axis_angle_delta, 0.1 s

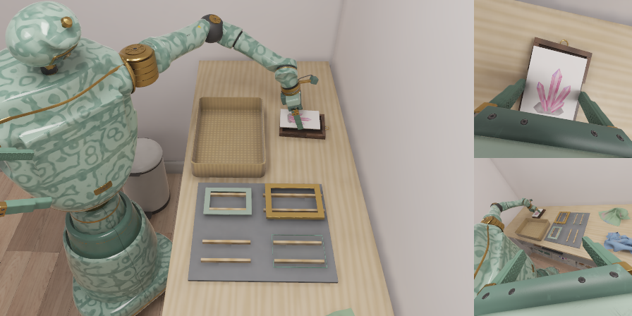R 389 -181 475, 12 85 -51, 97 -22 -13, 110. L 321 729 47, 26 20 -94, 65 -76 1, 104. Base. Camera 994 -254 1028, -50 48 -72, 70 72 0

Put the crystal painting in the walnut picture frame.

right position: 0.0 0.0 0.0
left position: 0.0 -0.1 0.0; gripper: 10.2
base: 0.0 0.0 0.0
